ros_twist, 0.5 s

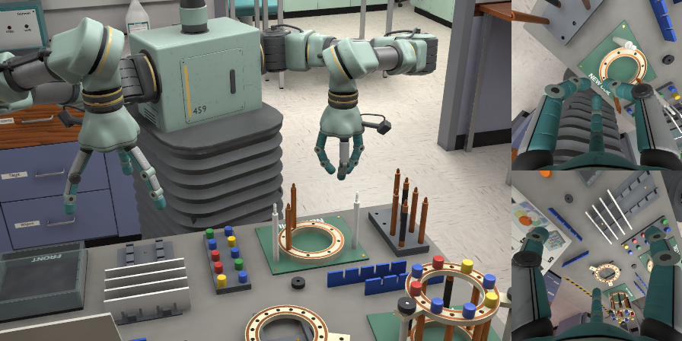R 443 -362 272, 0 0 -100, 0 100 0, 142, tips 0 -82 147, 71 41 147, -71 41 147. L 433 119 160, 0 0 -100, 85 -52 0, 21, tips 0 19 146, 16 -9 147, -16 -9 146. Base. Camera 1258 -588 730, -76 46 -47, 53 85 -3

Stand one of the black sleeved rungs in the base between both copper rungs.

right_twist: {linear: {x: 0.000, y: 0.000, z: 0.000}, angular: {x: 0.00, y: 0.00, z: 0.00}}
right_gripper: {position: 0.142}
right_thumb: {thumb_x: 0.000, thumb_y: 0.000, thumb_z: 0.000}
right_index: {index_x: 0.000, index_y: 0.000, index_z: 0.000}
right_middle: {middle_x: 0.000, middle_y: 0.000, middle_z: 0.000}
left_twist: {linear: {x: 0.104, y: 0.188, z: -0.007}, angular: {x: -0.01, y: 0.00, z: -0.31}}
left_gripper: {position: 0.022}
left_thumb: {thumb_x: 0.000, thumb_y: 0.000, thumb_z: 0.000}
left_index: {index_x: 0.000, index_y: 0.000, index_z: 0.000}
left_middle: {middle_x: 0.000, middle_y: 0.000, middle_z: 0.000}
cmd_vel: {linear: {x: 0.000, y: 0.000}, angular: {z: 0.000}}
